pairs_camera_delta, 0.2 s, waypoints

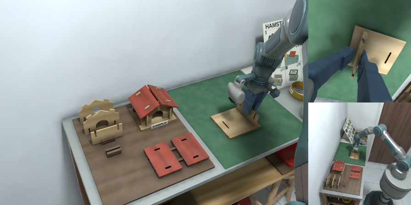R 359 29 1075, -5 74 67, -89 27 -36, 14. Base. Camera 778, 5 -74 -67

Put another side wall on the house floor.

position x=-20 y=-38 z=-43 rotation rx=-0.1 ry=-0.2 rz=+0.2 grip=+11 | base forward=+0 left=+1 turn_left=+0.0
